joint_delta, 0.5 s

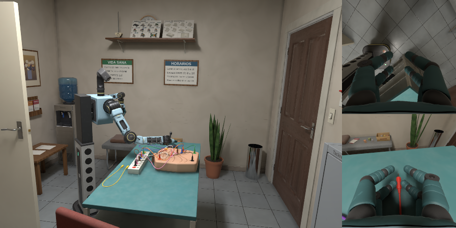R joints 12 27 8 70 85 -56 15, 594 -339 28, 72 54 -43, 60 -80 0, 18, tips 19 -17 131, 19 17 131, -19 11 131, -19 -11 131. L joints 60 78 -52 128 87 -104 -133, 372 319 206, 0 10 -100, 100 -1 0, 24, tips 19 20 131, 19 -20 131, -19 -20 131, -19 21 132. Torso joints 726. Base. Camera -598 -1904 693, 59 79 -19, 80 -59 2

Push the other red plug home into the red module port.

R436575526687454473625499t500500500i500500500m500485493r500515493 L500501500501500500500499i500500500m500500500r500500500 B500500500
